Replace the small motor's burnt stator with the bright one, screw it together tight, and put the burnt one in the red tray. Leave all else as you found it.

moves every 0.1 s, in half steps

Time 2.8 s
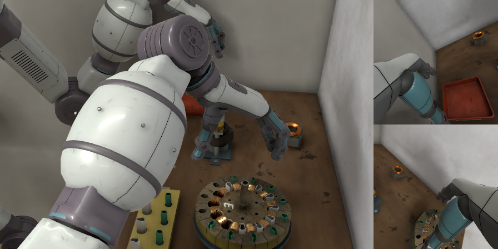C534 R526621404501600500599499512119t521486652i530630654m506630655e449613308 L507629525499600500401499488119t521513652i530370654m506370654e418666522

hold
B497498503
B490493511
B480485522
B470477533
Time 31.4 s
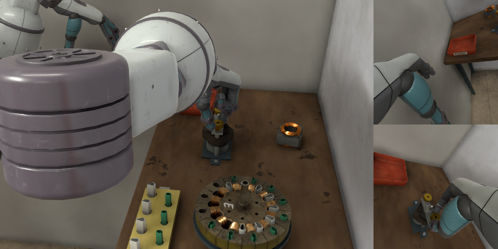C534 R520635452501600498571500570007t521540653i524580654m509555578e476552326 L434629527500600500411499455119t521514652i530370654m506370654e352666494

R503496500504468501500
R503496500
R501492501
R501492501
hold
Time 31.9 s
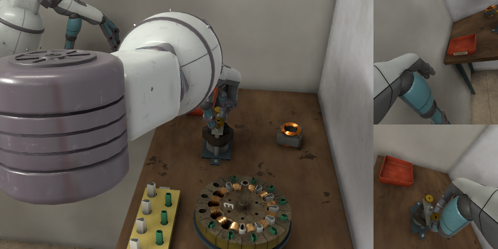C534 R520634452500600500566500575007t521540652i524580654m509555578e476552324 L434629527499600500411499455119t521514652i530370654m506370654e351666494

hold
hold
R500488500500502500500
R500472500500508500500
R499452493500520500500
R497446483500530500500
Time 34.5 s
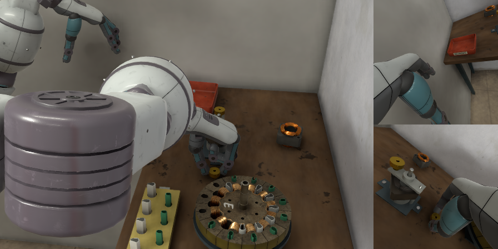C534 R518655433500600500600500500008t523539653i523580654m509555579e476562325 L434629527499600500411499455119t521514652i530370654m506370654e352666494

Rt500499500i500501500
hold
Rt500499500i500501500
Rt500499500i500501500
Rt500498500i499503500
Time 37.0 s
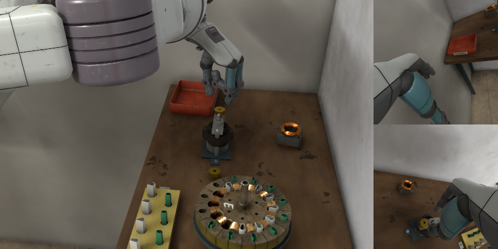C534 R522627466499600499570500429018t521531653i523585655m509554593e479552373 L434630527499600500411499455119t521514652i530370654m506370654e352666494

R505548524500522497500e491508555
R501542507501510499500e496512524
R501532499
R500526497
R500516500
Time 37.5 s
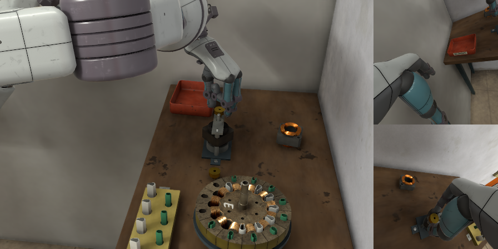C534 R522636468500600500565500424018t521531653i523585655m509554593e478555381 L434629527499600500411499455119t521514652i530370654m506370654e351666494

hold
hold
Rt500501500i500499500
Rt500505500i500496500
hold
Rt500504500i500496500
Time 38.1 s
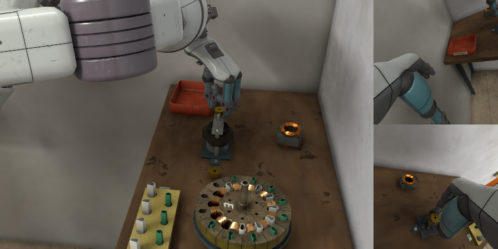C534 R523636468500600500565500424013t522534653i523582655m509554593e478555381 L434629527499600500411499455119t521514652i530370654m506370654e351666494

Rt500504500i501496500
Ri501496500
Rt500504500i500501500
Rt500503499i500496499
Rt501512496i502487496m500500497
Rt501520493i503478493m500499496
R500500500500496500500t502522493i504477492
R500500500500474500500t502522493i504477492m500500496
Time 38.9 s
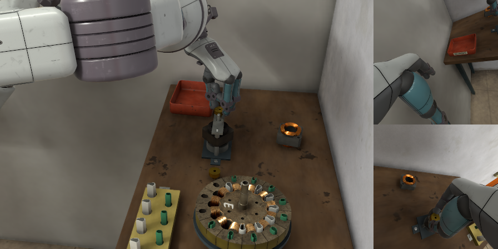C534 R523636468500600500565500424007t522539652i523578654m509554590e478555381 L434630527499600500411499455119t521514652i530370654m506370654e351666494

R499500499500450500500t502523493i504477492m500500496
R500500497500434500500t503523492i503476491m500500496
R500500497500432500500t503524492m500500496
R500500497500432500500i504476491m500500496
R500500497501436501500m500500496
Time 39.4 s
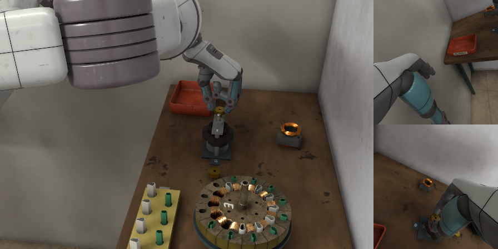C534 R523636468500600499595499468006t522539653i524577654m509554583e480551367 L434630527500600499411499455119t521514652i530370654m506370654e351666494

R500500497501458501500t503525491m500500497
hold
Rm500501498
R501500499501500499500
hold
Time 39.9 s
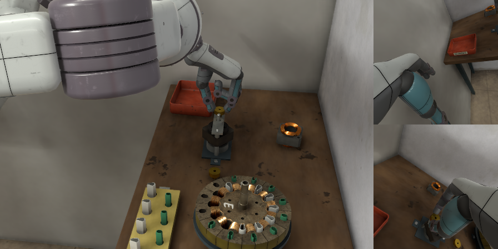C534 R522636468500600500599500487006t522539653i524577654m509555579e480550361 L434630527499600500411499455119t521514652i530370654m506370654e351666494

R501500499500500500500
hold
hold
Rt502519494i502482494m500501500
Rt501506498i501494498
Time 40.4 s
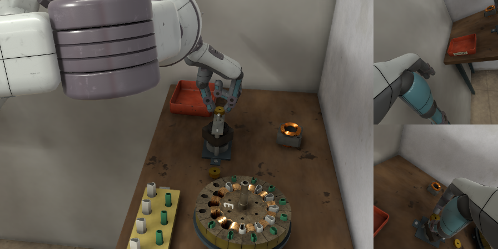C534 R522636468500600500599500487007t522539653i524577654m509555579e480550361 L434630527499600500411499455119t521514652i530370654m506370654e351666494

Rt500499500i500501500m500499500
Rm500499500
Ri500501500
Rt500500499
Rt500498500i500503500
Rt500498500
Rt500498500
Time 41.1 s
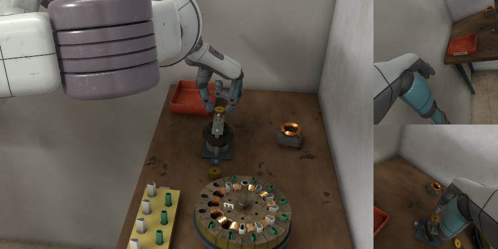C534 R523636468500600500599500487013t522535653i524581654m509554579e480550361 L434630527499600500411499455119t521514652i530370654m506370654e351666494

Rt500499500i499500500
Rt500499500m500500502
Rt500499500i499501500m500500507
Rm500501509
Ri500502500m500500508
R493502501m500500506
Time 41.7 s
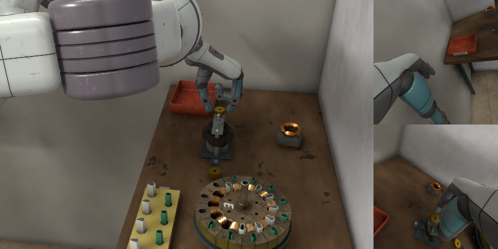C534 R523636468500600500599500487015t522533653i523583654m509555588e480550361 L434630527499600500411499455119t521514652i530370654m506370654e351666494

R486504506m500499504
R479504521m499500503
R485500533
R520500522t500499501i500498500
R555500501i500497500m500500501
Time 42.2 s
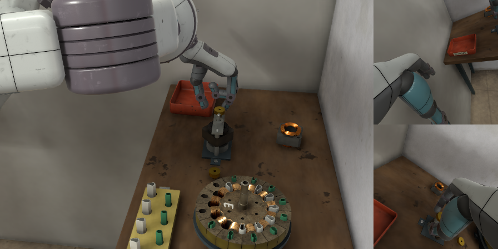C534 R520636472500600500599500487016t522533653i523585655m508554592e480551366 L434629527499600500411499455119t521514652i530370654m506370654e351666494

R539500477
R500500463i500499500
R491498455
R501498453t497502499
R478500473t497504499
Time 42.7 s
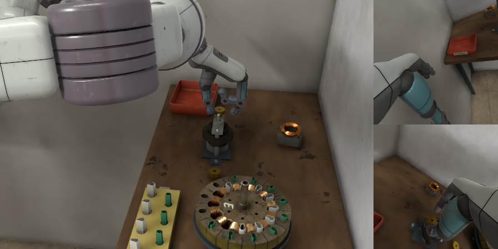C534 R525636465500600500599500487020t522528654i523583655m508554593e480551358 L434629527500600500411499455119t521514652i530370654m506370654e351666494

R449502498t498505499e499486493
R462502524e499490521
R498498537t501500500
R505498547
R496498547t501499500
